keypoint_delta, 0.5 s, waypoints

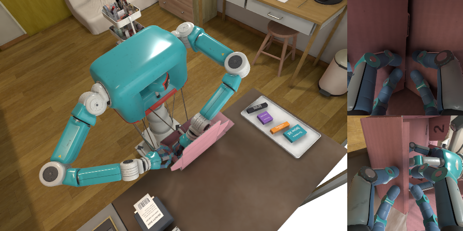R -154 903 387, 64 57 51, 76 -57 -31, 28, tips 0 -21 123, 20 0 123, 0 21 123, -20 0 122. L -111 955 405, -55 75 -37, -4 42 91, 23, tips 0 22 123, 15 0 120, 0 -14 120, -20 0 122. Base. Camera 1739, -12 82 55, 99 14 0

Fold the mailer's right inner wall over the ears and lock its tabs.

R506502505504495502496500505t500501500i500500501m500500500r498500504 L497489500503518534504493475t500501500i527500507m500468506r492500503 B500500500
